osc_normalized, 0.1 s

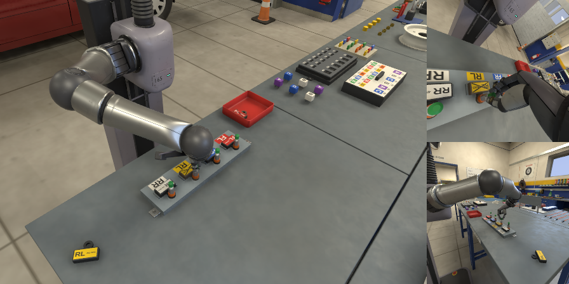R 453 -158 924, 0 0 -100, -64 77 0, 4, tips 14 29 104, 20 47 105, 5 44 105, -9 35 49. Base. Camera 852 -548 1524, -49 55 -68, 72 69 4

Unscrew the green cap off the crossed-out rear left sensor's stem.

[0.000, -0.003, 0.001, -0.002, 0.000, 0.317, 1.00, 0.006, 0.012, -0.008, 0.000, 0.000, 0.000, 0.001, -0.006, -0.006, 0.000, 0.000, 0.000, 0.000, 0.000, 0.000]
